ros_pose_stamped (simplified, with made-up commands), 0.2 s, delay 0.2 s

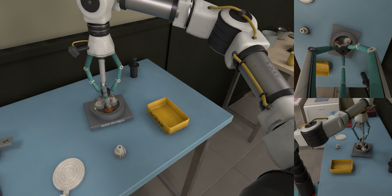R 590 -25 101, 0 0 -100, 94 -34 0, 38, tips 0 -25 199, 22 13 199, -22 13 199. Camera 56 133 521, 66 -40 -63, -49 -87 4
pose: {position: {x: 0.5905, y: -0.0254, z: 0.1010}, orientation: {x: -0.819, y: -0.574, z: 0.000, w: 0.001}}
gripper: {position: 0.0381}
thumb: {thumb_x: 0.0000, thumb_y: -0.0254, thumb_z: 0.1990}
index: {index_x: 0.0220, index_y: 0.0125, index_z: 0.1989}
middle: {middle_x: -0.0223, middle_y: 0.0127, middle_z: 0.1993}

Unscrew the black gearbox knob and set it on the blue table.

pose: {position: {x: 0.5904, y: -0.0252, z: 0.1006}, orientation: {x: -0.997, y: -0.081, z: 0.000, w: 0.001}}
gripper: {position: 0.0386}
thumb: {thumb_x: 0.0000, thumb_y: -0.0255, thumb_z: 0.1997}
index: {index_x: 0.0217, index_y: 0.0123, index_z: 0.1987}
middle: {middle_x: -0.0225, middle_y: 0.0130, middle_z: 0.1993}
